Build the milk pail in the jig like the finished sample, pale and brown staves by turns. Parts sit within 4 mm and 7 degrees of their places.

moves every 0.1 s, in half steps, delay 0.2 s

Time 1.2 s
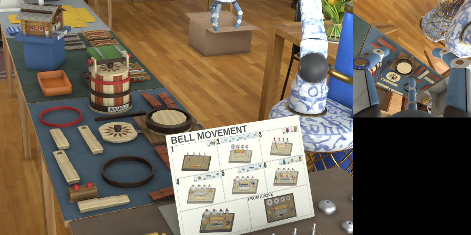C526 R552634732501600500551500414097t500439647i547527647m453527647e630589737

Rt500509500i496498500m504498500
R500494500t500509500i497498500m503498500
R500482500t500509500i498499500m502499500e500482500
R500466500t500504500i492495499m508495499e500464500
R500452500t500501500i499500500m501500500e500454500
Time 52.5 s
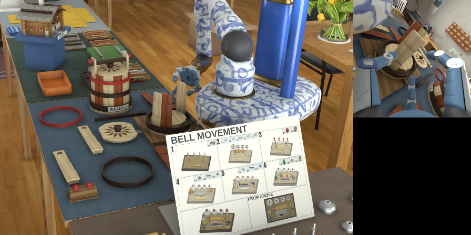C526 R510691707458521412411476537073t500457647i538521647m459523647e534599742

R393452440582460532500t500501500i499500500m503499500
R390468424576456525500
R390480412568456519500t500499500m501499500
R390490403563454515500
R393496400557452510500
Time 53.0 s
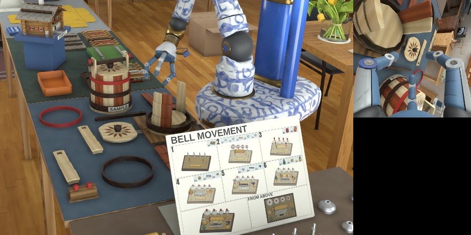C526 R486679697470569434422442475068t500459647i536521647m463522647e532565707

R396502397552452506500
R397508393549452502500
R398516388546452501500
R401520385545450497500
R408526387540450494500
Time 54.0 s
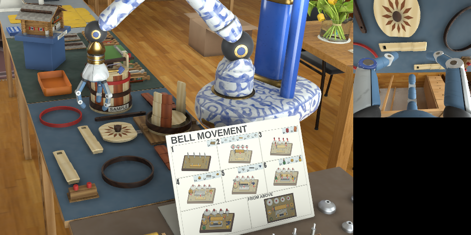C526 R437686643499600496493496400068t500458646i536521647m464521646e502575660

R440560389502434501500
R451568390501428502500
R468572401500424500500
R484570417500428500500
R496556443500444500500
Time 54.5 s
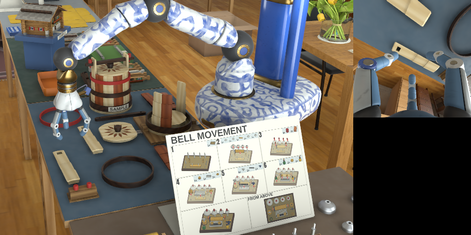C526 R420699613500600500549500413068t500458646i536521647m464521646e486601645

R500540466501462502500
R503522489501480502500
hold
hold
hold
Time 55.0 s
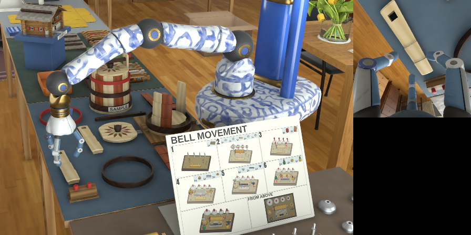C526 R418711599500600501582500442068t500458646i536521647m464521646e484618637

hold
hold
R499508502
R499516502
R499528502498502499500
R499534502
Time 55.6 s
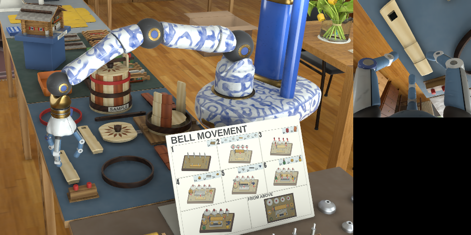C526 R418711599500600501582501443068t500458646i536521647m464521646e483618637

R499538502
R499532502
R501524502
R500514500
hold
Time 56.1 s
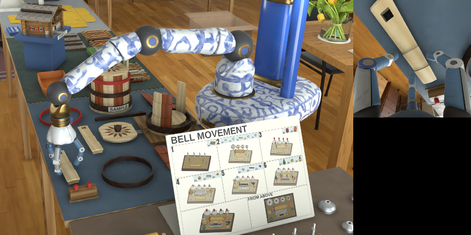C526 R418720600501600499581499442068t500458646i536521647m464521646e482624637

hold
Rt500503500i498499500m502499500
Rt500508500i493496500m507496500
Rt500512500i490494500m510494500
Rt500502500i496498500m503498500
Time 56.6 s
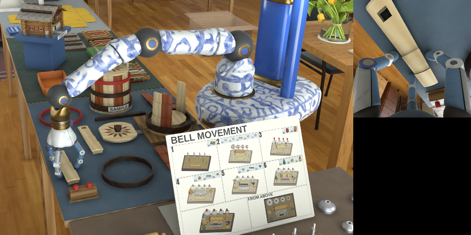C526 R418722600500600499581499442066t500459646i536521647m464520646e482625637

Rt500505499i492495498m508496498
Rt500508497i487492495m511494496
Rt500511497i485491495m514493496
Rt500511497i484490495
Rm509499498
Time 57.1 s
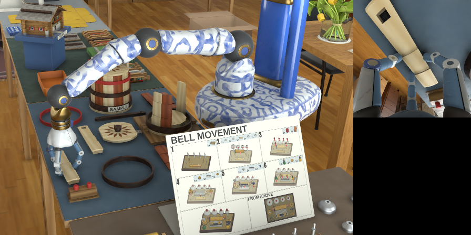C526 R418722600500600499581499442048t500468646i530518646m474513645e482625637

R500500500i485489495m508501498
Ri486488495
Rm507502499
R500494500
R500484500
R500466500i486487494m508502498
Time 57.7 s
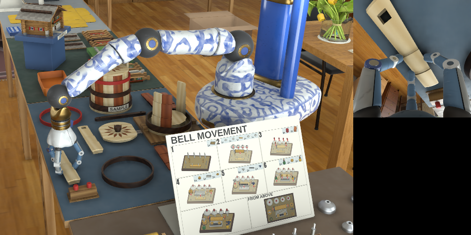C526 R418722600500600499581499442045t500470646i530519646m476511645e482625637

R502446501
R502426501i487486495m508503498
R500410500
R500402500
R500400500
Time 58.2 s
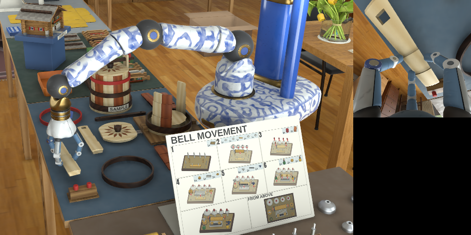C526 R418711600500600499581500442045t500470646i531518647m477512645e483617638

R500400500
R500400500i484487494m505503499
R500400500
R500402500
R501410498
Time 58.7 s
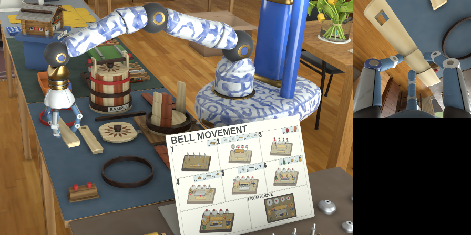C526 R418686600500600499581500442045t500470646i532517647m478513645e487604640

R502422499
R500442500
R500464500
R500484500m504504500
hold
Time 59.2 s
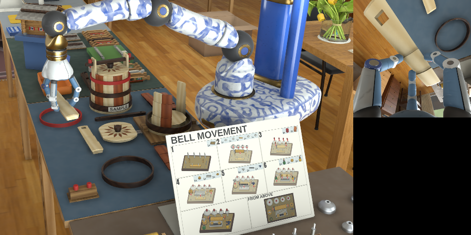C526 R418664600500600499581500442045t500470646i532517647m478513645e489600640

hold
Ri482486493
Rt501509498i482488494m508499498
Rt501508498i483489494 B496498498
B489493494
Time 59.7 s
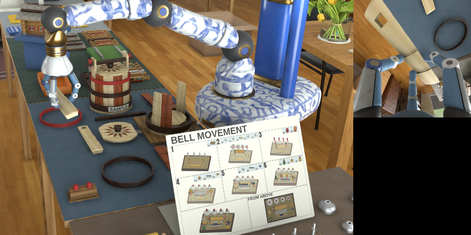C526 R418662600500600499581499442044t500471645i530515646m477515646e489600639

B481488489
Rt501508497i485490494m508499497 B474483485
B467479481
Rt501507498i486490495 B461475478
B457473476
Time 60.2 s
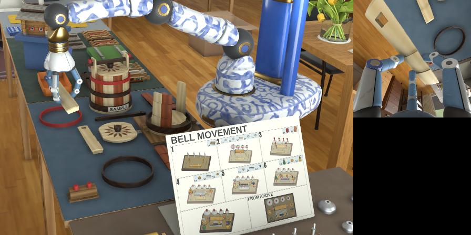C526 R418662612500600500580500440043t500471646i529515646m477514646e490600650

Rt501508498i485490495 B455472474
Rt501508497 B453471473
B452470473
Rt501507497i486491495m508500497 B454471474
B457473476
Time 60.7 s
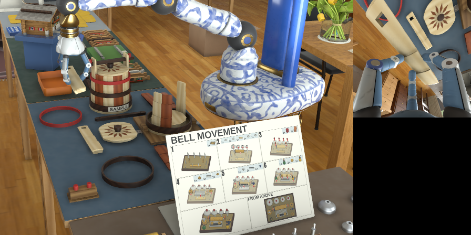C526 R419662651500600499574499433043t500471646i529515646m476514646e495600682

Ri487493496m508496496 B462476478
B468480481
Rt500493503i505507503m496499501 B474484485
Ri506508504 B501501501
Ri506509504m497503502
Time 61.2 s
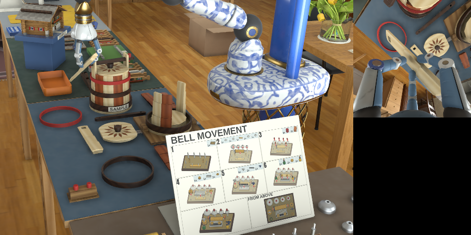C526 R424662688500600499568499427032t500478643i522508644m477513645e502600713

Ri502505502
Ri499500500m500501500
Ri498498499
hold
hold
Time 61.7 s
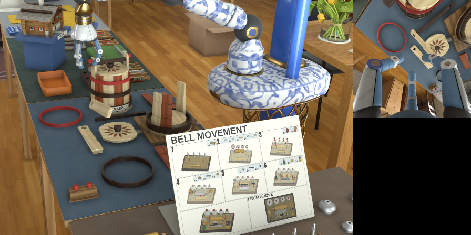C526 R423662688500600499568499427045t500471646i527517648m474515647e501600712

hold
hold
hold
hold
hold
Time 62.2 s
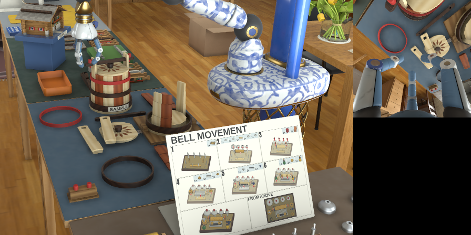C526 R424662687500600499568499427043t500471646i526515647m474515647e502600712

hold
hold
hold
R508508493500494500500t500499500i501500500m499501500
R518518482500486500500t500493500i506503500m494503500
R533538465500468500500t500488500i510506500m490506500
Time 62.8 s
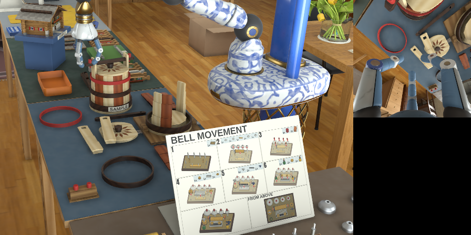C526 R424662687500600499569499427043t500471646i526515647m474515647e502600712

R546560453500448500500t500489500
R556584442500430500500i506504500
R559598439500420500500
R560606436500418500500
R559608439500422500500
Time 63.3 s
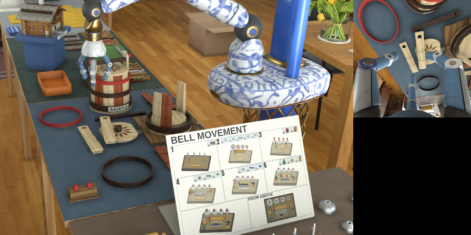C526 R435677676500600500593499462066t500459647i535521647m465520647e505594712

R551602447500434500500
R543592456500450500500
R531570470500472500500
R518544482500488500500
R507520494498496501500
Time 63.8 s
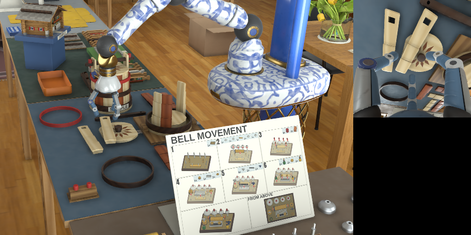C526 R448703663501600500598499520067t500458647i536521647m464521647e503599707

R504506499
hold
hold
hold
hold
hold
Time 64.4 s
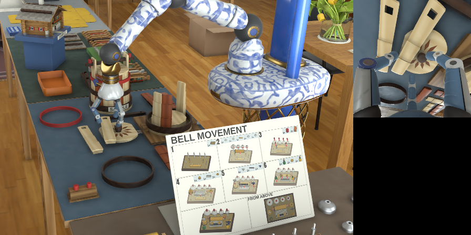C526 R450707661501600500597499523067t500458647i536521647m464521647e503601706

R498500501
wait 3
R499504502t500501500i498498500m502499500
R499510502t500505499i493496498m507496498
R497518503t500501500i498499500m502499500
R496526501t500506499i493496498m507496498
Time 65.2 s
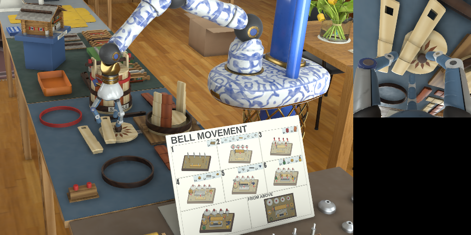C526 R450708661501600500597499523067t500458647i536521647m464521647e503602706

R496530501t500500501i502501501m498501501
R499530502500502500500
R499524502
R500520500t500499500i502501500
R500514500
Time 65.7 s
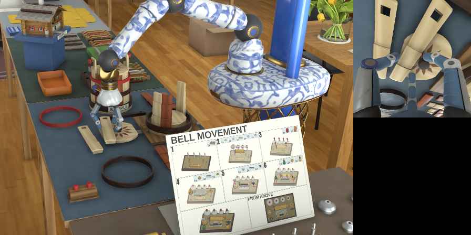C526 R449714662501600500597499522059t500462647i532519646m468519646e501606705

R500508500
R501504502
hold
hold
Rt500503500i498499500m503498500
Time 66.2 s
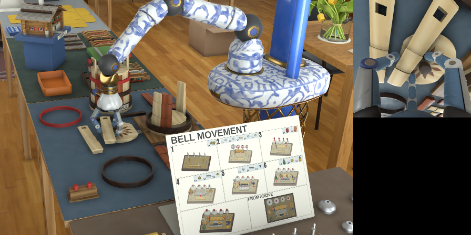C526 R449718662501600500598499522062t500461647i534520647m467519647e500608704

Rt500505500i496497500m504497500
Rt500505500m504497500
Rt500505500i496497500m504497500
Rt500499500i496498500m505497500
Rt500499500i496497500m501500500
Rt500503499i499499499m502499499
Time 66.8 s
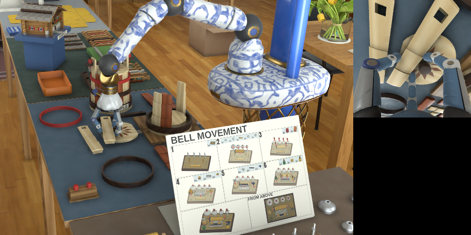C526 R449718662501600500598499522055t500464647i531518647m470517647e500608705

Rt500508498i494496498m506496498
Rt500513497i490494496m511493496
Rt500514496i486491495m514491495
Ri488490495m510492496
Rt500514496i490489496m506493497
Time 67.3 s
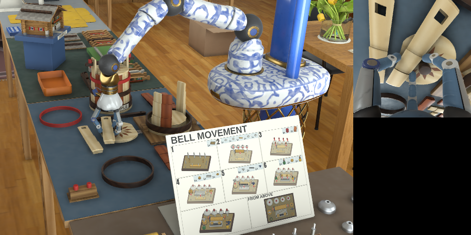C526 R449718662501600500598499522048t500465647i527517646m475516646e500608705

Ri492488496m503494498
Rm503493498
hold
R500498500i493487495
R500494500
R500488500
R500478500i493486496m502493499
R500468500
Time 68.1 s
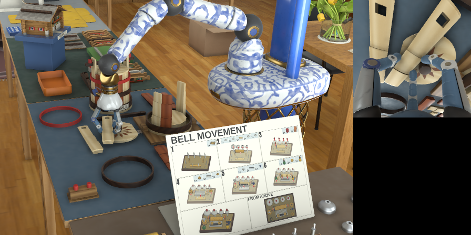C526 R449717662501600500598499522043t500465647i524517645m480515645e500608705

R499464498
R499466498
R499474498i493486496m501493499
R502482499
Rm500494499
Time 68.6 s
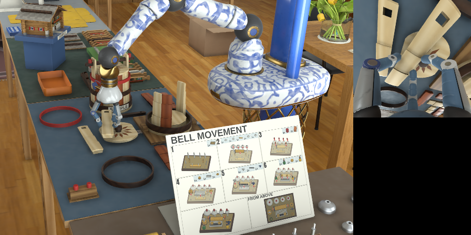C526 R449710662501600500598499522043t500465647i524516646m480514645e502604706

R500496500
hold
hold
Rm499493499
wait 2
R507488496495510497500
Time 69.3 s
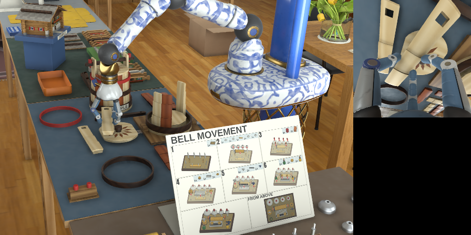C526 R449708662501600500598499522044t500465647i524516646m479514645e502602706

R514474492490524495500
R529448491481546487500t500515496i492488496m507496497
R542426494473564479500
R554404501466578470500
R564392512464586463500m506493497
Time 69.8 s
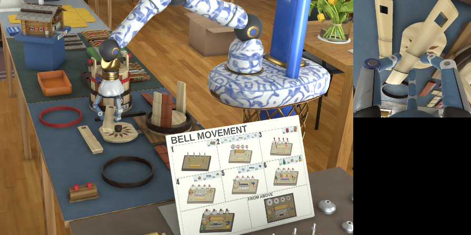C526 R452703660504600492600496505042t500467647i524514646m478514646e504598709

R569388528465588454500
R571390542470584446500t500512496i492489495m504492497
R570396554471580438500i493490496
R571406562471576431500t500511497m503493498
R569418571473572424500
